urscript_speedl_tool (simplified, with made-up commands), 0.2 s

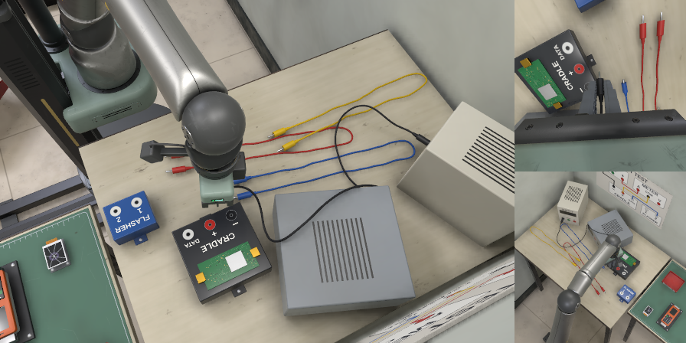R -63 659 276, -7 100 2, -11 -3 99, 11. Base. Camera 757, 1 90 43, 100 -1 0

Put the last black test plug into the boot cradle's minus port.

speedl(in_tool([-0.017, -0.034, -0.028, 0.00, -1.15, -0.11]), a=5)
rq_move(255)
set_base([0.000, 0.000, 0.00])
